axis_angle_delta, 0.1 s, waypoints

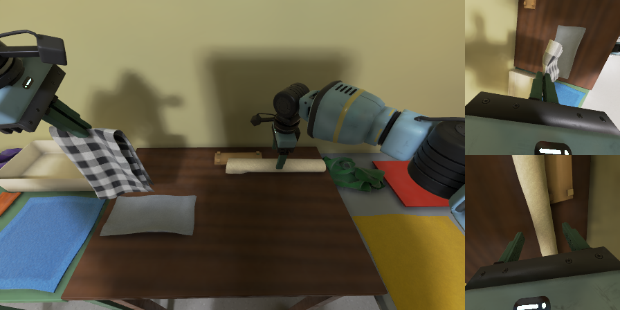R 633 -150 893, 6 0 -100, 100 1 6, 76. L 466 279 1127, 34 -13 -93, -94 1 -34, 4. Base. Head 0 45. Camera 186 0 1337, 71 0 -70, 0 -100 0

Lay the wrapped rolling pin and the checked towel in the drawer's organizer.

right position: 0.3 0.0 -3.0; rotation: 0.44 -0.90 -0.07 1.3
left position: 0.0 0.0 -0.1; rotation: 0.08 0.91 0.40 0.3; gripper: 0.0
base: 0.0 0.0 -0.1
head: 0.3 -0.4
